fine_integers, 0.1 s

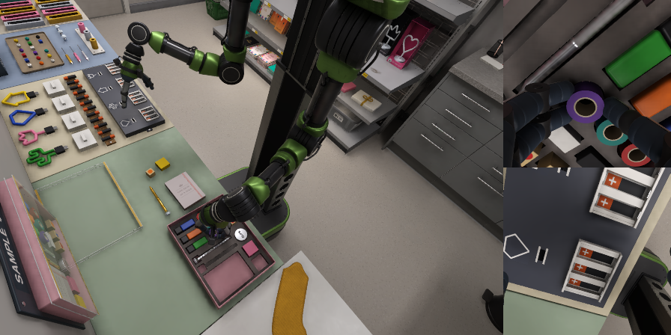R 422 -360 958, 0 0 -100, -87 -50 0, 126, tips 0 -75 146, 12 74 147, -12 74 147. L 416 276 881, -1 1 -100, 77 -64 -2, 21, tips 0 20 145, 12 -19 146, -12 -18 147. Base. Camera 612 554 1730, -43 -41 -80, -83 54 16
42171,-36008,95801,27192,-15691,-32,12610,0,-7498,14553,1152,7367,14672,-1151,7368,14672,41620,27647,88102,-28305,-13246,111,2145,0,2004,14498,1152,-1868,14634,-1151,-1832,14710,0,0,0

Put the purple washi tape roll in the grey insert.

42199,-35997,95797,27190,-15690,-46,12610,0,-7483,14560,1151,7360,14675,-1151,7360,14675,41625,27654,88115,-28304,-13248,111,2347,0,2163,14499,1152,-2023,14636,-1151,-1986,14710,-1,-3,-1
